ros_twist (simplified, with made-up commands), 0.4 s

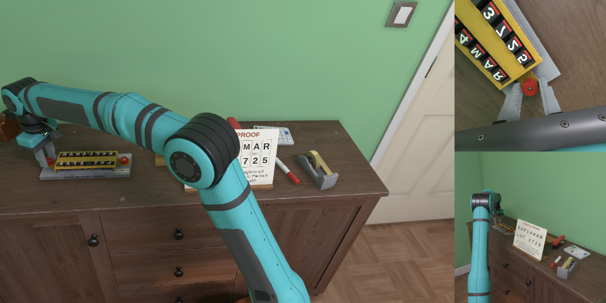R 506 741 37, 0 0 -100, -96 28 0, 28. Camera -249 284 745, 76 -9 -64, -4 -99 9

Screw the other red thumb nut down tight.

twist: {linear: {x: -0.002, y: 0.000, z: -0.002}, angular: {x: 0.00, y: -0.01, z: 1.92}}
gripper: {position: 0.039}
